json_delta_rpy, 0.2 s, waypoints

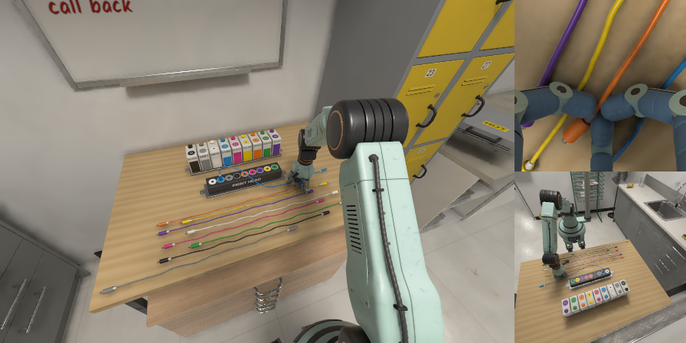R 529 -173 -1, 0 0 -100, 100 1 0, 4, tips 0 -12 131, 8 5 130, -7 5 129. Base. Camera 49 184 647, 68 -23 -70, -32 -95 0

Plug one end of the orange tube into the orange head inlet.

{"arm": {"position": {"x": 0.2, "y": -0.1, "z": -0.2}, "grip": 0.02, "thumb": {"thumb_x": 0.0, "thumb_y": 1.8, "thumb_z": 0.0}, "index": {"index_x": 0.0, "index_y": 0.0, "index_z": 1.0}, "middle": {"middle_x": -1.4, "middle_y": -1.0, "middle_z": 0.2}}, "base": {"forward": -0.1, "left": 0.0, "turn_left": 0.0}}
